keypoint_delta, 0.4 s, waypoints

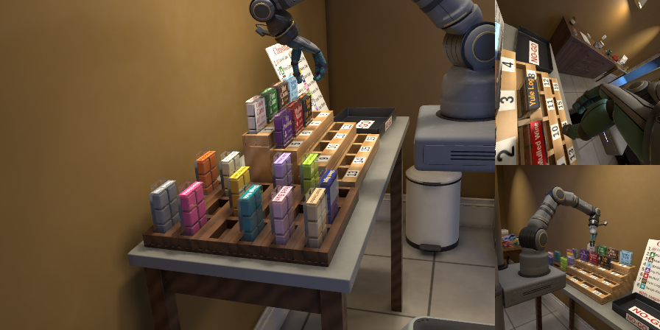R 134 228 1320, 0 100 -1, 96 1 28, 33, tips 13 17 105, 17 62 105, 3 62 105. Base. Camera 1259, -3 32 95, 100 10 0

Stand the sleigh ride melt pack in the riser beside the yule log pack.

R495510413517499483486499519t500500500i500500500m500499500 B500500500
